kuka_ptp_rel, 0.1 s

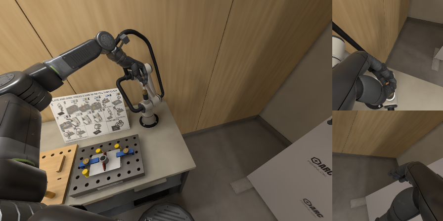R joints 43 104 -22 124 88 -73 40, 349 -422 434, 0 0 -100, 99 -17 0, 96, tips 15 -12 123, 21 106 124, 4 106 125, -13 107 122, -28 104 102. L joints 95 48 -84 69 114 -71 11, 561 233 397, -32 -41 -86, -92 35 17, 0, tips 21 -45 122, 24 -50 124, 5 -59 124, -10 -43 56, -22 -42 51. Torso joints 374. Base. Head 12 44. Camera 73 16 710, 70 15 -70, 21 -98 0

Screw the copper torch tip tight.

R: PTP_REL {A1 -0.06, A2 -0.08, A3 0.10, A4 -0.01, A5 -0.04, A6 -0.08, A7 0.03}
L: PTP_REL {A1 -0.04, A2 -0.05, A3 0.08, A4 -0.16, A5 0.12, A6 -0.17, A7 -0.32}
